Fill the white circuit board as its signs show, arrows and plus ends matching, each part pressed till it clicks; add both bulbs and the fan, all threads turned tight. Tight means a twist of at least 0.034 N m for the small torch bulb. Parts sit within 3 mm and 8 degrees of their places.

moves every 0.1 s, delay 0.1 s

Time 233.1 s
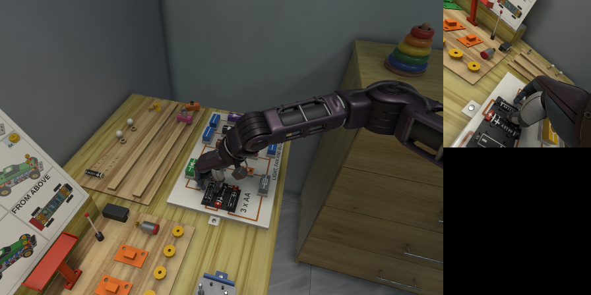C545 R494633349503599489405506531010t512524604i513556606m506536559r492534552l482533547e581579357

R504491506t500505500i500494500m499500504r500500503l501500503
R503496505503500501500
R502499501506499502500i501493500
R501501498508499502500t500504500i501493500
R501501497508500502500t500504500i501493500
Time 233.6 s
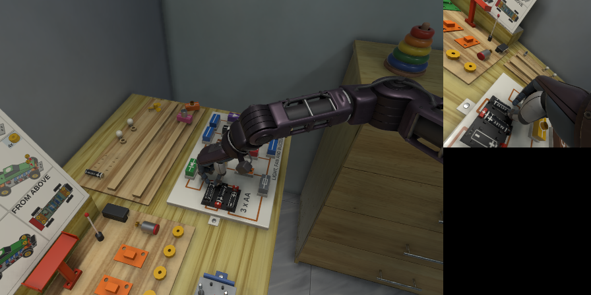C545 R495631351501600496405502530001t513529604i513548606m505536562r492534555l482533550e583578358

R501502498t500504500i501493499
R501502499t500505500
R500504499t500505500
R500506499t500505500
R500508498t501505498i501495498m500500499l500500499
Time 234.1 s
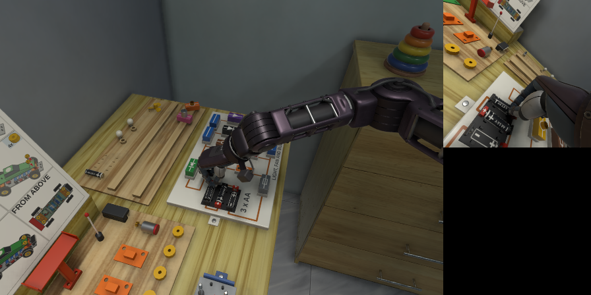C545 R495633351500600500405500531000t512533605i514543605m505536563r492534555l482533550e583579357

R501509499t501505498i501493498m500500498r500500498l500500498
R501513499t501508496i502490496m501500497
R501514499t501509497r500500497l500500498
R501512498m500500497l500500498
Rr500500498
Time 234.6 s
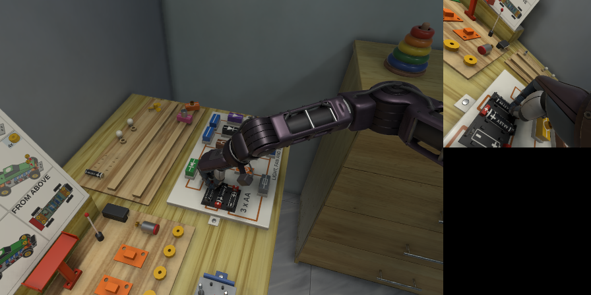C545 R495635351499600500405499531000t513533605i515542605m506536559r492534552l482533548e583581357

Rm500500498l500501498
Rm500501498r500501498
R502510497
R501504497
R501499497
R501495498
R501491498500499500500
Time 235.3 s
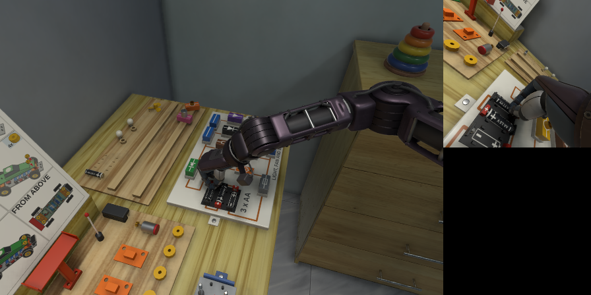C545 R495634351500600500405500531000t512534604i516542605m505537556r492535550l482534546e583580357

R502484499501499500500t501508497i500491497
R506477500502498500500m500500499l500500499
R517466504504494500500t501504498i499496498m500499501r499500501l500500501e518482508
R530456508505491501500t501495500i499507500m500499504r500499503e533477512
R539450510506489501500t501489500i498515500m500499506r500499504l500499504e541477512
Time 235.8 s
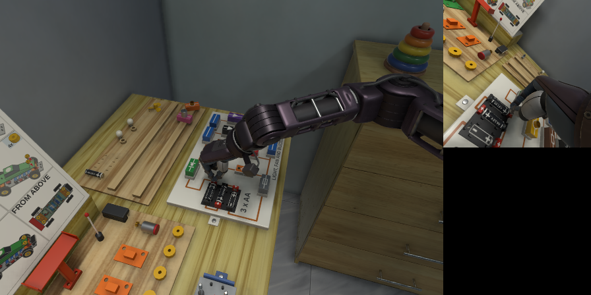C545 R499623353500600504403499525000t512533604i514542605m505537557r492535550l482534546e591573360

R541451510506489500500t501489500m500500505r500499504e542480508
R533460508505491499500m500500502r500500502
R523472505504494499500m500500501r500500502
R512485502502496500500l501500501
hold
